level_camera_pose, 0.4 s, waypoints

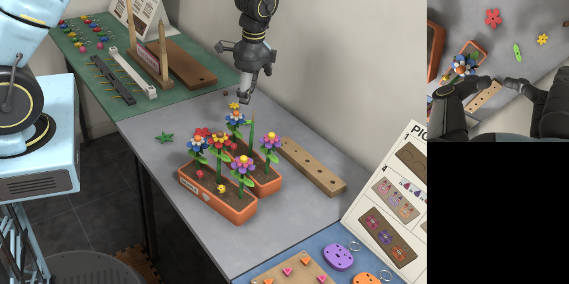R 112 630 998, 0 100 2, 31 -2 95, 22, tips 0 -24 158, 30 122 159, 0 21 160, -30 125 157. Camera 794, 1 63 78, 100 -2 0
R528657500500600502531498595022t500500500i500500500m500500500r500500500

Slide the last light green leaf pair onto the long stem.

R528666515499600501489499599022i500504497
